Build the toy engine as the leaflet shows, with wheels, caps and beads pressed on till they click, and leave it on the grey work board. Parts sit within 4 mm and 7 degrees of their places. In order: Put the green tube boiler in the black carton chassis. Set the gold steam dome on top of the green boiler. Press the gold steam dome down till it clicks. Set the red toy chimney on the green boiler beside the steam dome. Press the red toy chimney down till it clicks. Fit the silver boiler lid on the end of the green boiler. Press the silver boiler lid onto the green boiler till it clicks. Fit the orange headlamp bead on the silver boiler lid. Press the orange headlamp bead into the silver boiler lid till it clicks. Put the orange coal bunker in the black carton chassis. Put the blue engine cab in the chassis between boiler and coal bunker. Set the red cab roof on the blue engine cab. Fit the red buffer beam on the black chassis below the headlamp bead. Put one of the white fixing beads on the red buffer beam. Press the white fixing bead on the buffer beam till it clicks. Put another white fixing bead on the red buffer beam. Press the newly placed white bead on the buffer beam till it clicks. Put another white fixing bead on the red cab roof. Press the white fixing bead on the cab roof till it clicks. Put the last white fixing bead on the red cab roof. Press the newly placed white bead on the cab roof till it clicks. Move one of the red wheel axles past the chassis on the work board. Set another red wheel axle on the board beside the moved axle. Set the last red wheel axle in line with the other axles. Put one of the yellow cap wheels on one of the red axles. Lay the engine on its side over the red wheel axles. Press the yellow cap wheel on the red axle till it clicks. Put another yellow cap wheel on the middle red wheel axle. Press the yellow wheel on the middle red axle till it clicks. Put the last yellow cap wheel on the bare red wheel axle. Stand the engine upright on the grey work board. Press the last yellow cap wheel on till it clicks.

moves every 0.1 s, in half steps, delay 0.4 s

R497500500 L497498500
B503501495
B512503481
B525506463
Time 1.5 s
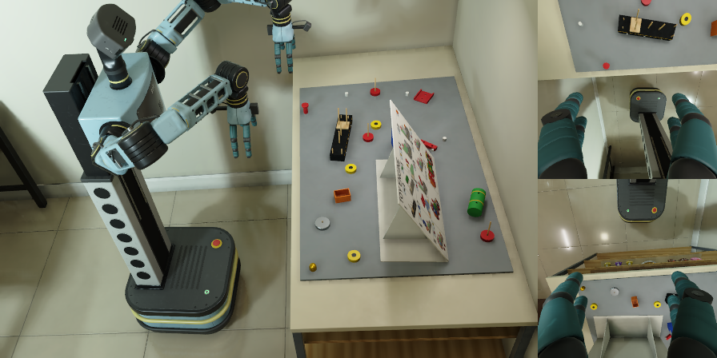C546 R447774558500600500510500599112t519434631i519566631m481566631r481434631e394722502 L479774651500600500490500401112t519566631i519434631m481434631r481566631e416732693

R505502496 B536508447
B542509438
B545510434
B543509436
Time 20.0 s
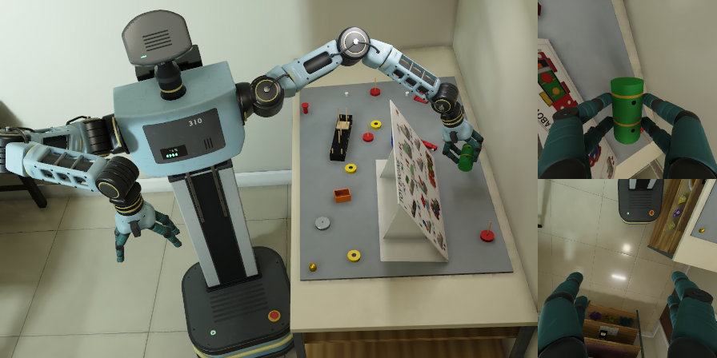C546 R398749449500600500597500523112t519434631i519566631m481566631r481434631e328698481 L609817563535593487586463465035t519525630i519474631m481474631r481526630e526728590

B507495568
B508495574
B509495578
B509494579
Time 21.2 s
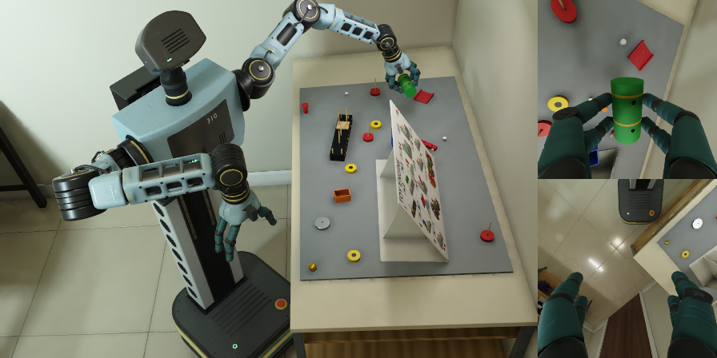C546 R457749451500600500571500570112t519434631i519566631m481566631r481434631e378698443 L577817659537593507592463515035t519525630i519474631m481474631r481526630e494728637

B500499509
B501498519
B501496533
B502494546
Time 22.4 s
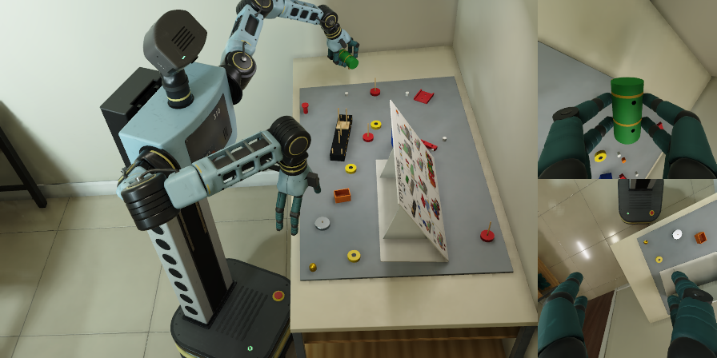C546 R487749469500600500542500591112t519434631i519566631m481566631r481434631e416698434 L528817706532593519581463546035t519525630i519474631m481474631r481526630e458728657

B503492561
B503494552
B502495541
B501497527
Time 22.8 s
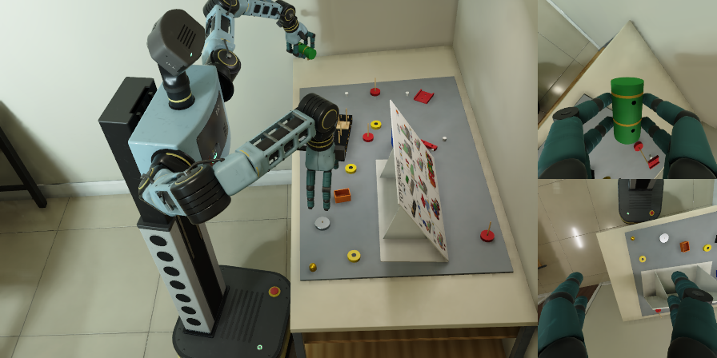C546 R501749486500600500521500598112t519434631i519566631m481566631r481434631e440698436 L489817725527593526569463563035t519525630i519474631m481474631r481526630e431728662

B500498513
hold
hold
hold
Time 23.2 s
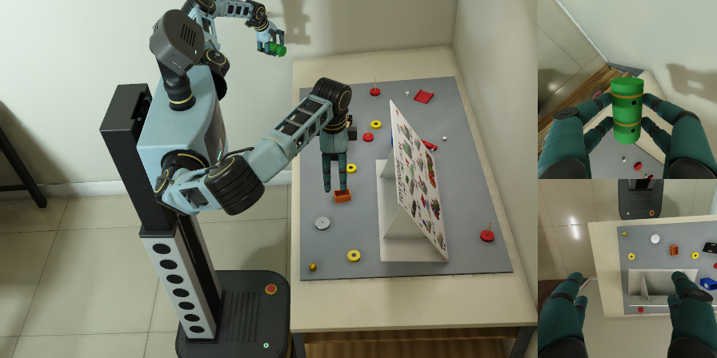C546 R509749498500600500507500600112t519434631i519566631m481566631r481434631e457698440 L462817733523593529559463572035t519525630i519474631m481474631r481526630e413728662

hold
hold
hold
hold
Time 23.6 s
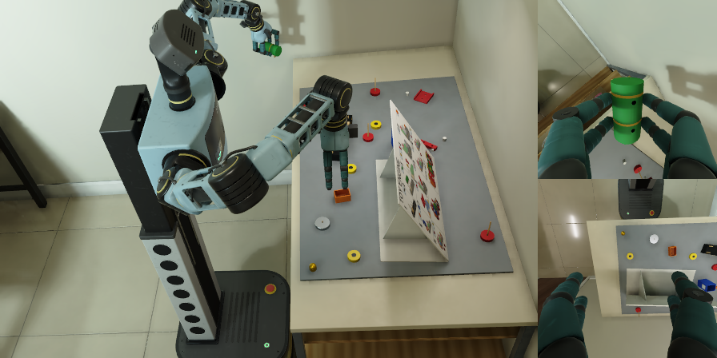C546 R509749499500600500506500600112t519434631i519566631m481566631r481434631e459698441 L459817733523593530558463572035t519525630i519474631m481474631r481526630e410728662

L506500479500502500500
L516502459502506501500
L532506427503512500500
L548510399503518500500
L561510378503524500500
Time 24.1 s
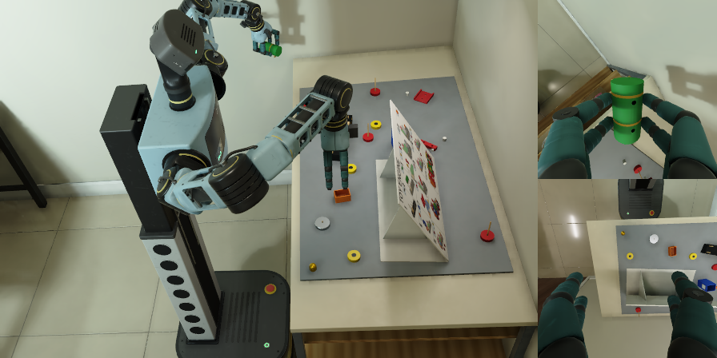C546 R509749499500600500506500600112t519434631i519566631m481566631r481434631e459698441 L460817733523593529558463572035t519525630i519474631m481474631r481526630e410728662

L568510369503526500500e510464493
L574508365501528498500
L575508364501530498500
L574504365500534497500
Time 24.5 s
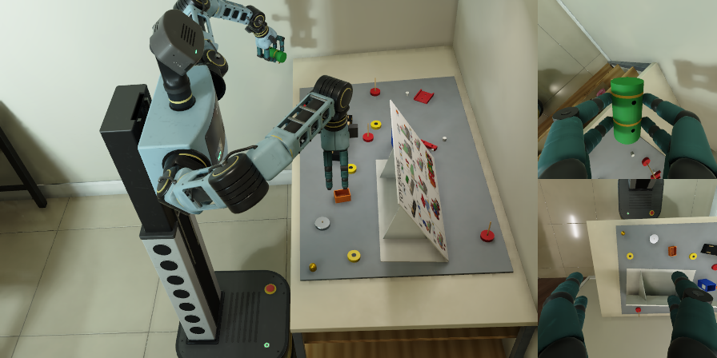C546 R509749499500600500506500600112t519434631i519566631m481566631r481434631e459698441 L465818722524592529563462568035t519525630i519474631m481474631r481526630e409724661

L572504364500536497500
L570502363498538499500
L567502360498540499500
L564500358498542499500
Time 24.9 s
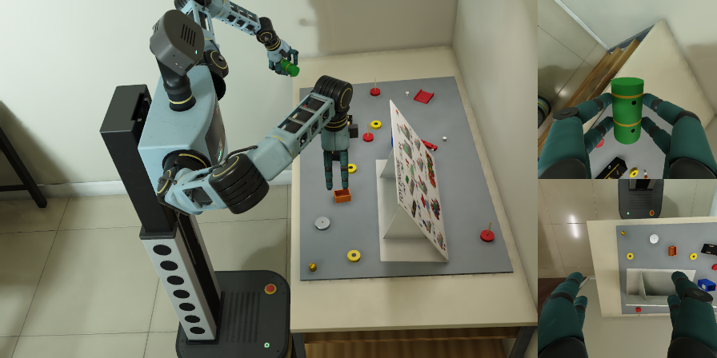C546 R509749499500600500506500600112t519434631i519566631m481566631r481434631e459698441 L478820701529592527573461556035t519525630i519474631m481474631r481526630e411718659

L560500357498542499500
L555500356498544499500
L550500357498546499500
L545500356497548498500
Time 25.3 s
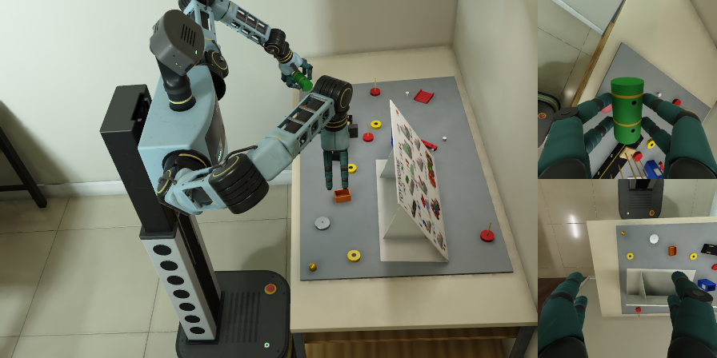C546 R509749499500600500506500600112t519434631i519566631m481566631r481434631e459698441 L490821678534592520583461539035t519525630i519474631m481474631r481526630e414718660

L544500355496550499500
L546500359497550500500
L551500366499550502500
L560498387499546502500
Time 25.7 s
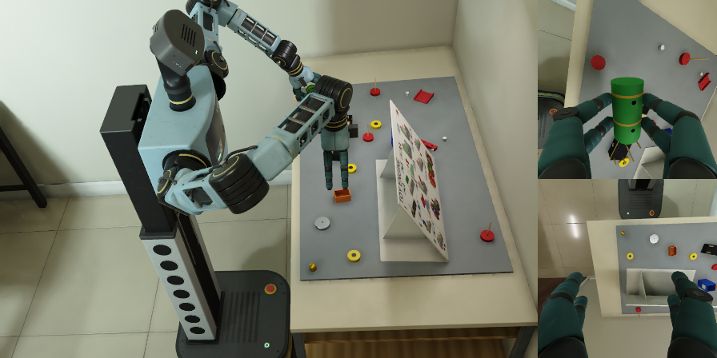C546 R509749499500600500506500600112t519434631i519566631m481566631r481434631e459698441 L499821655538592510590461518035t519525630i519474631m481474631r481526630e418722662

L564498411498538503500
L558498443499528502500
L542498467499518502500
L524498485
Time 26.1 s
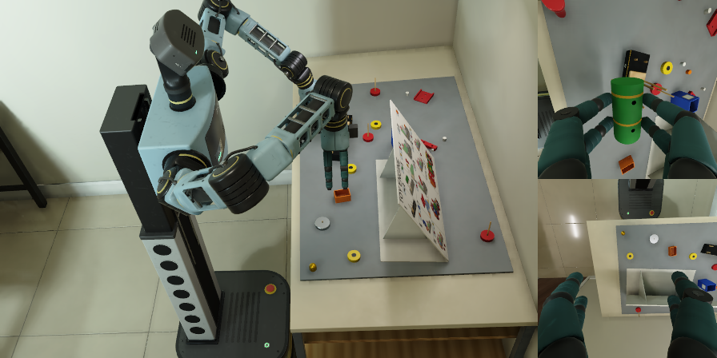C546 R509749499500600500506500600112t519434631i519566631m481566631r481434631e459698441 L508821633539592499592461492035t519525630i519474631m481474631r481526630e426731663

hold
hold
hold
hold
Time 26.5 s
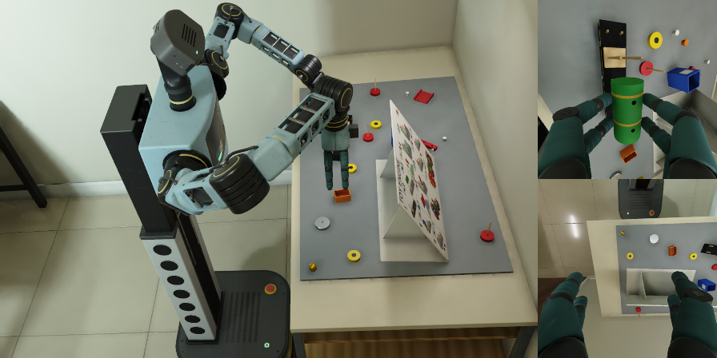C546 R509749499500600500506500600112t519434631i519566631m481566631r481434631e459698441 L517821623536593492590463478035t519525630i519474631m481474631r481526630e434741663

hold
hold
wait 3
L498498499
L500498500
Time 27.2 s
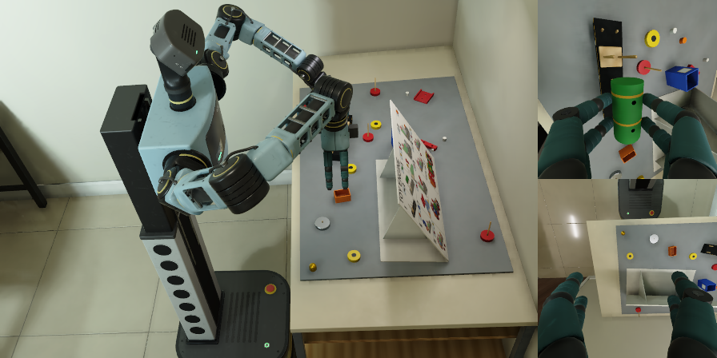C546 R509749499500600500506500600112t519434631i519566631m481566631r481434631e459698441 L518821623536593491590463478035t519525630i519474631m481474631r481526630e435743663

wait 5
L497498500
L497498500501498498500
hold
L498502499
L498506499500498500500
L498510499
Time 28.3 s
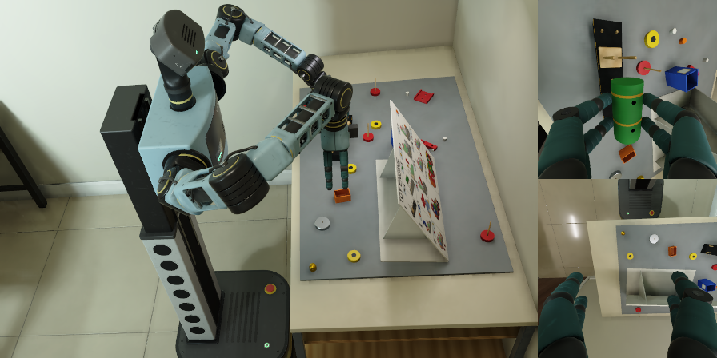C546 R509749499500600500506500600112t519434631i519566631m481566631r481434631e459698441 L518821623536593491590463478035t519525630i519474631m481474631r481526630e435743663

L498512499
L498512499
L498512499
L497510498
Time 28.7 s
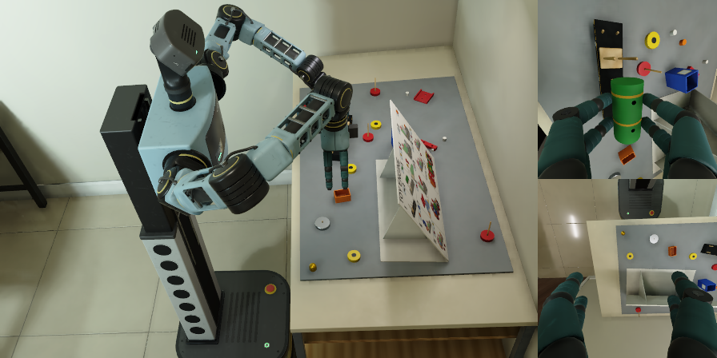C546 R509749499500600500506500600112t519434631i519566631m481566631r481434631e459698441 L518822623537593492590462479035t519525630i519474631m481474631r481526630e435743663

L497510498
L498512499
L498512499
L498512499
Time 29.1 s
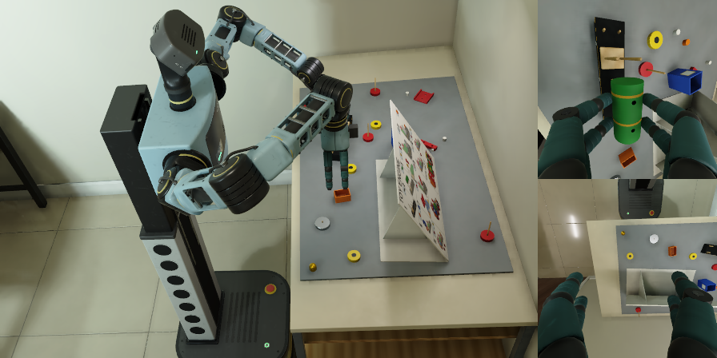C546 R509749499500600500506500600112t519434631i519566631m481566631r481434631e459698441 L518824623537593492590463479035t519525630i519474631m481474631r481526630e436744663

L498512499
L498512499
L498512499
L497512498
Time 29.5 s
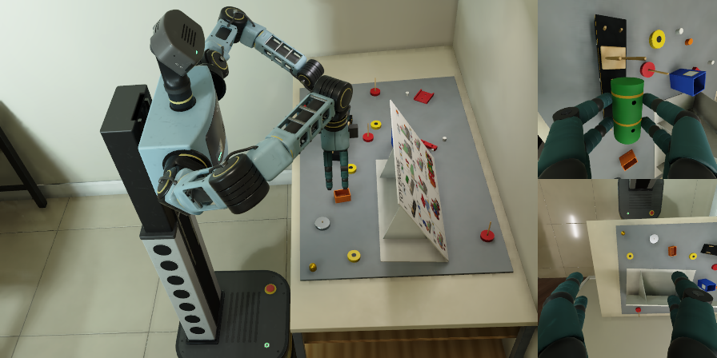C546 R509749499500600500506500600112t519434631i519566631m481566631r481434631e459698441 L518826623537593492590462479035t519525630i519474631m481474631r481526630e436745662

L497512498t500492499i500516495m500516495
L497512498
L497512500
L497512500
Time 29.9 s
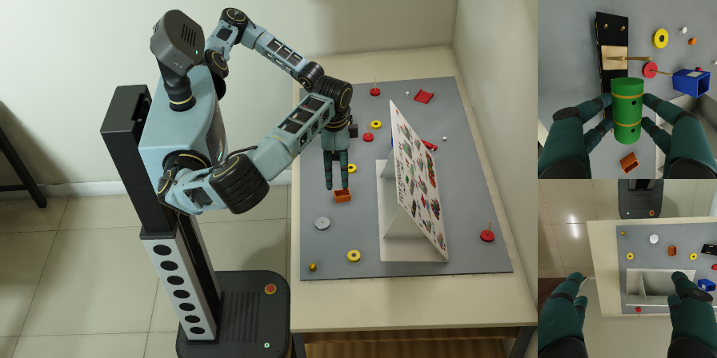C546 R509749499500600500506500600112t519434631i519566631m481566631r481434631e459698441 L518829623537593492590463479035t519525630i519474631m481474631r481526630e437746662

L498512499
L498512499
L498512499
L498512499
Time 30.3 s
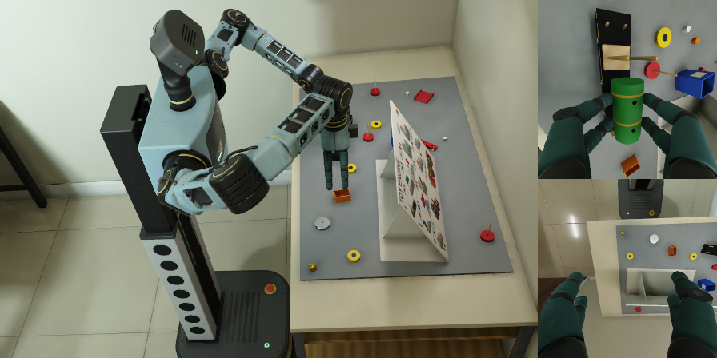C546 R509749499500600500506500600112t519434631i519566631m481566631r481434631e459698441 L518831623537593492590462479035t519526631i519475630m481475630r481526631e437747662

L498512499
L498512499
L498512499
L498510499
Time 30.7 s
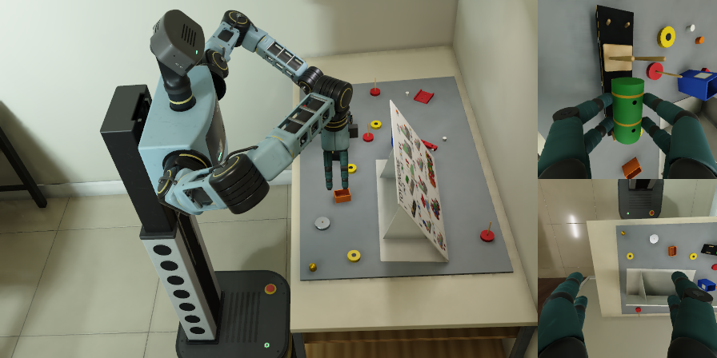C546 R509749499500600500506500600112t519434631i519566631m481566631r481434631e459698441 L518833623537593492590463479035t519526631i519475630m481475630r481526631e438748662

L497508498
hold
hold
hold
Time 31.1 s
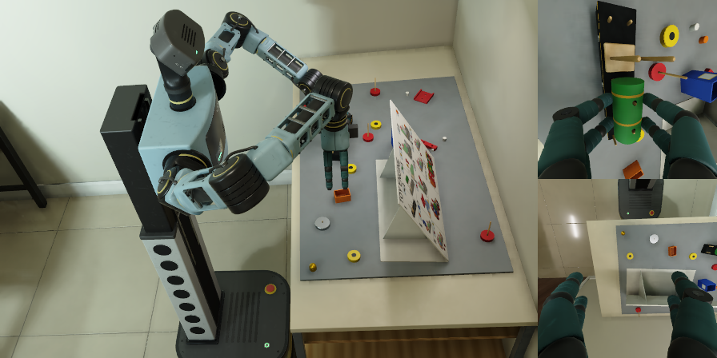C546 R509749499500600500506500600112t519434631i519566631m481566631r481434631e459698441 L518835624537593492590463479035t519526631i519475630m481475630r481526631e438749661

hold
L498498499t500496499i500507498m500508498r500492498
Lt500499500i500499500m500499500r500499500
Lt500502500i500498500m500498500r500502500
Lt500504500i500496500m500496500r500504500
Lt500506500i500495500m500495500r500506500
Lt500505500m500495500
Lt500503500r500503500
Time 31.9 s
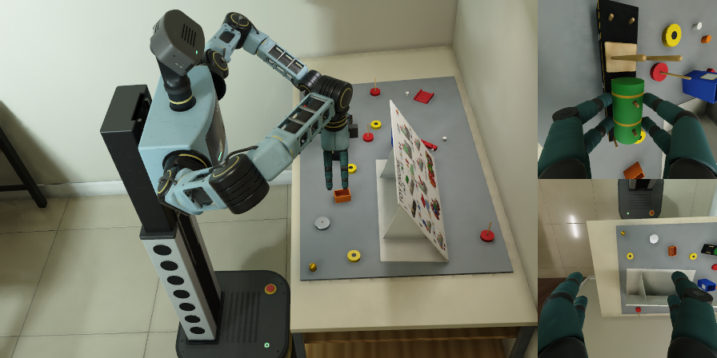C546 R509749499500600500506500600112t519434631i519566631m481566631r481434631e459698441 L518836623537593492590462479037t519527631i519473630m481473630r481527631e438750661

hold
Li500499501
hold
hold
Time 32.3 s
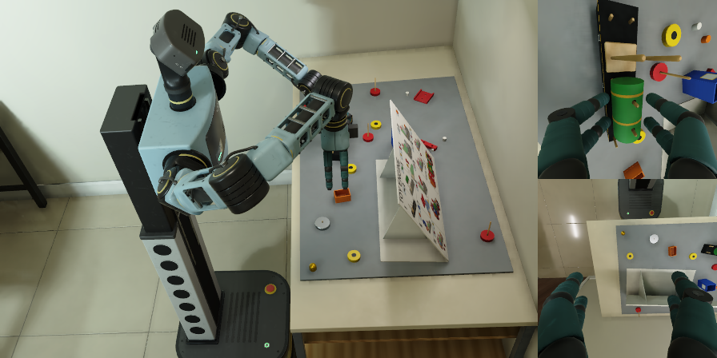C546 R509749499500600500506500600112t519434631i519566631m481566631r481434631e459698441 L518836623537593492590462479047t519532631i519469630m481469630r481532631e438750661

L498486499
L497474498m500500501
L498452496500504500500
L497438490502512501500
L493436472504528501500
L487448450508546503500t500495500i500505500m500505500r500495500
L482466421512564504500
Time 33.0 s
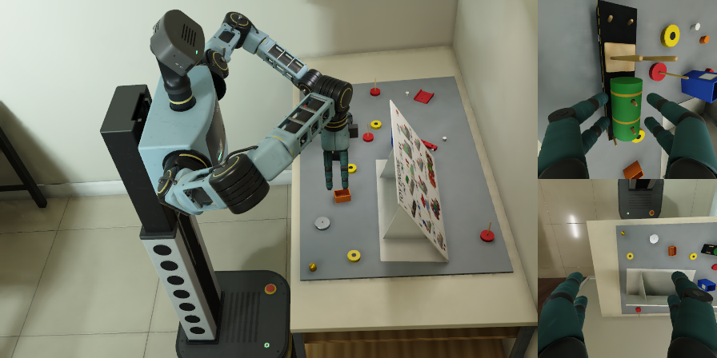C546 R509749499500600500506500600112t519434631i519566631m481566631r481434631e459698441 L518835623537593492590462479049t519533631i519467631m481467631r481532631e438749661

L475480396514574505500t500495500i500505500m500505500
L471492376515580504500t500499500i500502499m500502499r500499500e547544480
L468498363516580502500t500495499i500508498m500508498r500493499e560550473
L465502354514580501500t500498500i500502500m500502500r500498500
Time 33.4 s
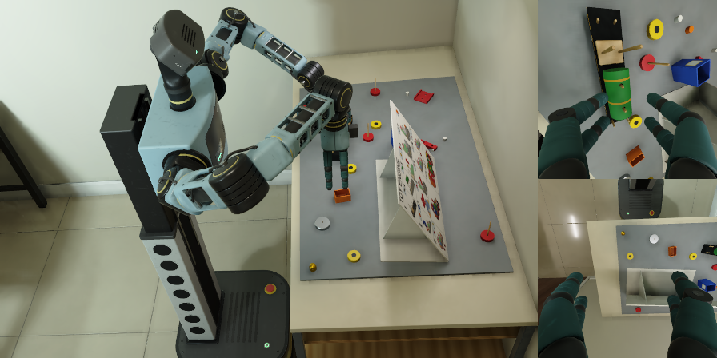C546 R509749499500600500506500600112t519434631i519566631m481566631r481434631e459698441 L517826620535593490587464467048t519532631i519468631m481468631r481532631e437745662

L464506351514578498500t500496499i500506499m500506499r500495499
L463506350512576497500t500501501i500499501m500499501r500501501
L464508348514576495500
L462510347512576494500
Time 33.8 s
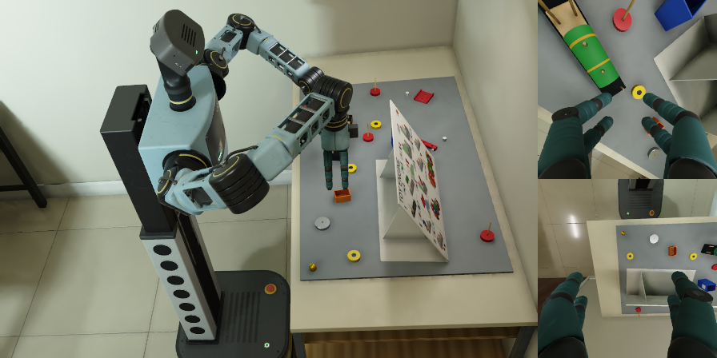C546 R509749499500600500506500600112t519434631i519566631m481566631r481434631e459698441 L513824602527595484566470431038t519527631i519473631m481473631r481528631e443751660

L462512344512576491500i500498500m500498500
L462512341510576490500
L462512341508576489500
L460514343508576489500
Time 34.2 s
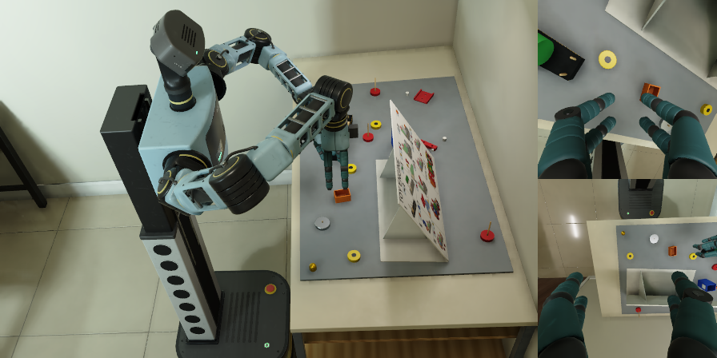C546 R509749499500600500506500600112t519434631i519566631m481566631r481434631e459698441 L507825577520596482530476408034t519526631i519476631m481476631r481525631e455762651

L461516346507576488500
L461516348505576486500
L463516352502576487500
L465518354501576486500
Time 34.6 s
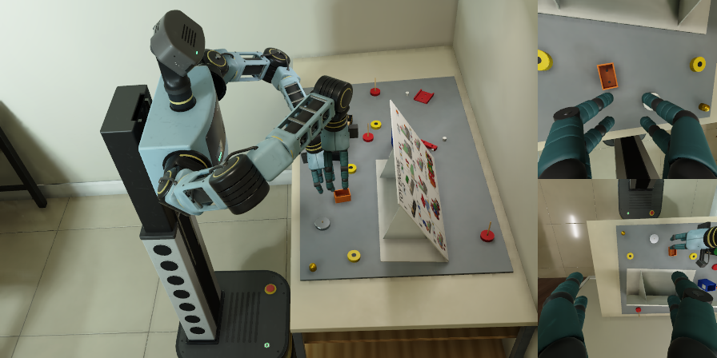C546 R509749498500600500506500600112t519434631i519566631m481566631r481434631e458698441 L502827552517597480487482402036t519526632i519474631m481474631r481526631e469772635

L464520355499578484500
L466522359496578485500
L467524370496578485500
L473526390495574486500
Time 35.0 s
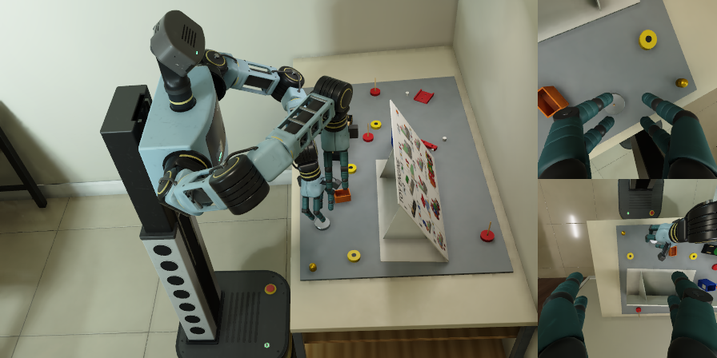C546 R509749498500600500506500600112t519434631i519566631m481566631r481434631e458698441 L496830526514597478446489417036t519526632i519474631m481474631r481526631e478776614

L479526412494568488500
L484522441494554491500
L491518466495540494500
L496510485495522496500
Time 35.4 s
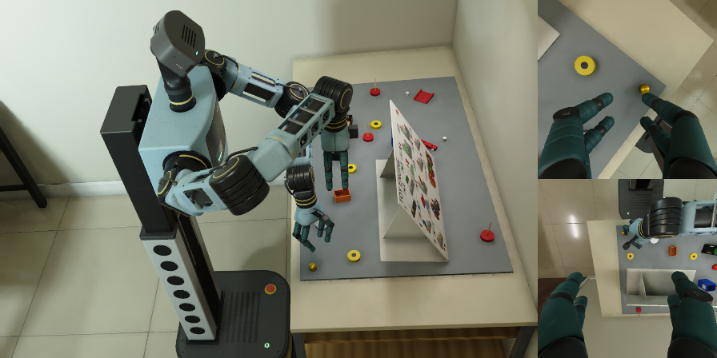C546 R509749498500600500506500600112t519434631i519566631m481566631r481434631e458698441 L491834503511596473415495448036t519526632i519474631m481474631r481526631e481776594

hold
hold
hold
hold
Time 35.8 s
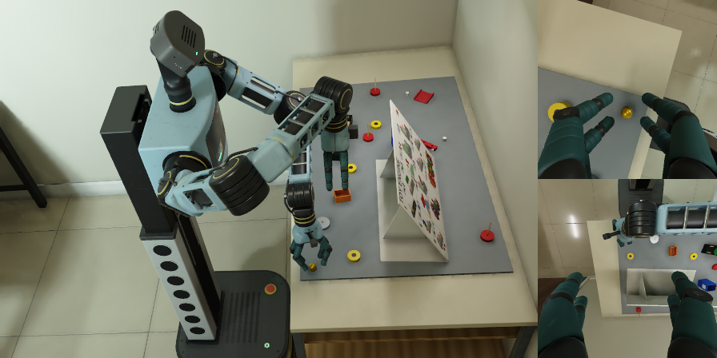C546 R509749498500600500506500600112t519434631i519566631m481566631r481434631e458698441 L488838490506595468402500480036t519526632i519474631m481474631r481526631e481775584

hold
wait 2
L498500503
L498500506
hold
